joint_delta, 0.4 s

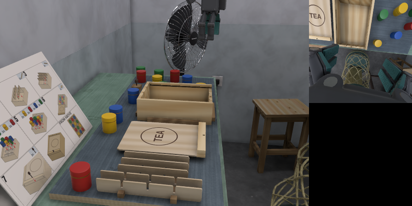R joints 151 7 47 113 -31 -55 60, 562 91 289, 0 0 -100, 0 -100 0, 112. Torso joints 596. Base. Camera 391 1146 469, 31 -87 -38, -94 -34 -1

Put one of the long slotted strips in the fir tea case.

R499497501498501499501500 B512501590
